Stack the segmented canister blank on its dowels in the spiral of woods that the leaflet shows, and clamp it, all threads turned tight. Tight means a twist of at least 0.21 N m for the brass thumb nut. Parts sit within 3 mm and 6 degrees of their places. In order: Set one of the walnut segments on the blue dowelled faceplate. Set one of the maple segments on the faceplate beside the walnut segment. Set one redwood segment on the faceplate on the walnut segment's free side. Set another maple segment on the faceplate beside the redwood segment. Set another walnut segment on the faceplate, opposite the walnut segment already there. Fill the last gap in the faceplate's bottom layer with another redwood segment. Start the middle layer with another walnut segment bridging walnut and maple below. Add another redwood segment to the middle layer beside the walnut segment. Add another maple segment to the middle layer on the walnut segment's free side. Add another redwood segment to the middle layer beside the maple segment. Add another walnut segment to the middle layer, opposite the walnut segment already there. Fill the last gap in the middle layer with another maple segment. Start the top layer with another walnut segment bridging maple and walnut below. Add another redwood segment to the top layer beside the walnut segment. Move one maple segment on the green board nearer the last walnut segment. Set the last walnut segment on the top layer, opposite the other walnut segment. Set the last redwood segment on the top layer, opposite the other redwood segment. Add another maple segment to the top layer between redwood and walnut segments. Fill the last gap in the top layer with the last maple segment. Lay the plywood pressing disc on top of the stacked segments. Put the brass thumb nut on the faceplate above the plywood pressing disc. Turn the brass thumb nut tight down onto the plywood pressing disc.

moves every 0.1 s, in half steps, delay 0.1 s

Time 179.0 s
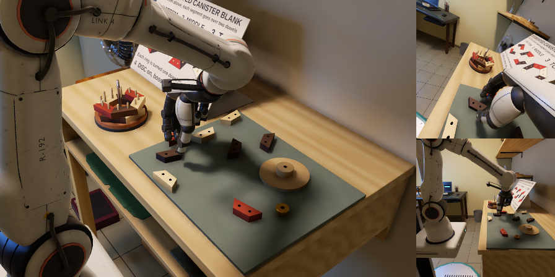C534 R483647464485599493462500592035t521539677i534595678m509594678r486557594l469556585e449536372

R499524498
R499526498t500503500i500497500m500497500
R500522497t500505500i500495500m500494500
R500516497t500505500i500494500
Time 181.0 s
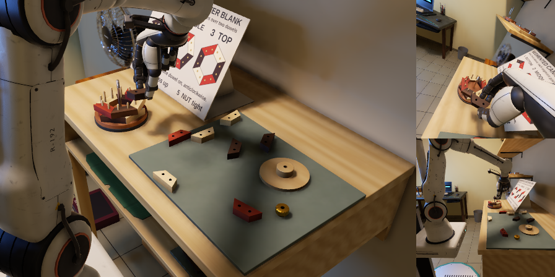C534 R461626495485599492461502592021t522545676i534588678m509587677r486559580l469559573e448537379

R437478586
R436490590
R437502586
R447524573
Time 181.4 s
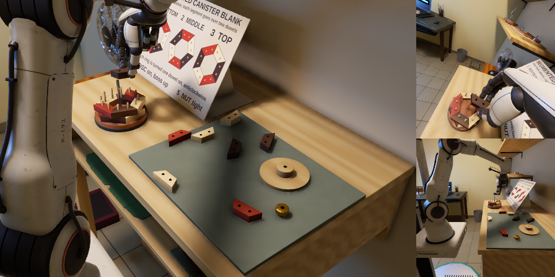C534 R445623517485599491460502592021t522545676i534588678m509587677r486560579l469559572e448542395

R461546553
R480554528
R495550507
R503530497
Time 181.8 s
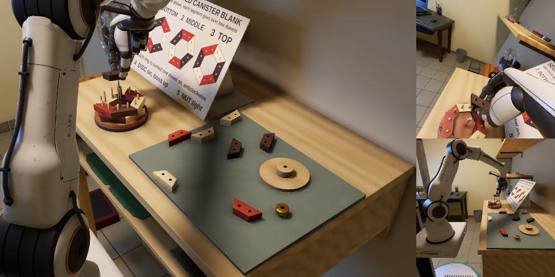C534 R440632525485599492460502592021t522545676i534588678m509587677r486560579l469559572e448545403

R502510496501500502500
hold
hold
hold
R497502497503500500500
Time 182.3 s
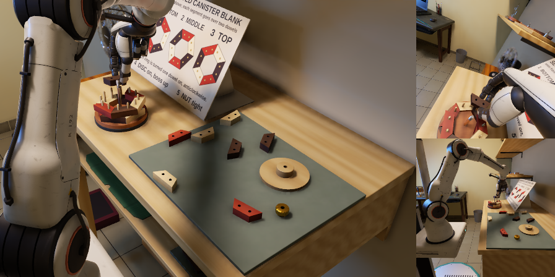C534 R440635525484598492460501592021t522545676i534588678m509587677r486560579l469559572e448546403

R496506495504500502500
R495508494504500502500
R498506494504500502500
R499506496
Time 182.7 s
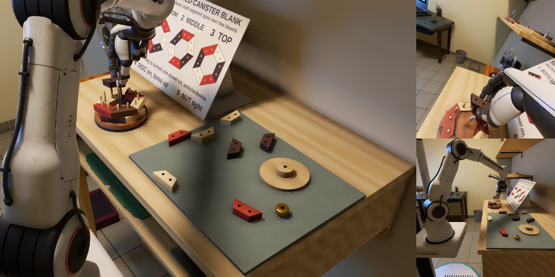C534 R439636525484598494460499592021t522545676i534588678m509587677r486560579l469559572e448545402

R500508497
R499510498
R497510497
R497508497
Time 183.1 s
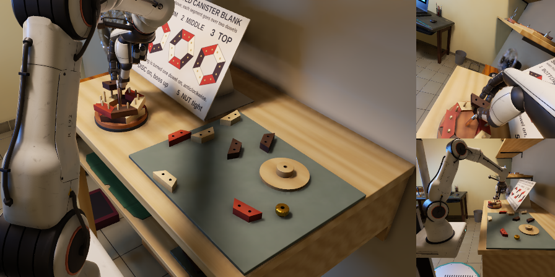C534 R439638524483598495460498592021t522545676i534588678m509587677r486560579l469559572e448545403

R499508498
R499508498
R499510498
R499510498
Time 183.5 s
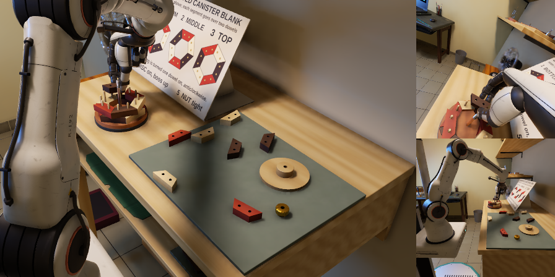C534 R439641524483598495460498592021t522545676i534588678m509587677r486560579l469559572e448546403

R499510498
R502510499
R502510499
R502508499
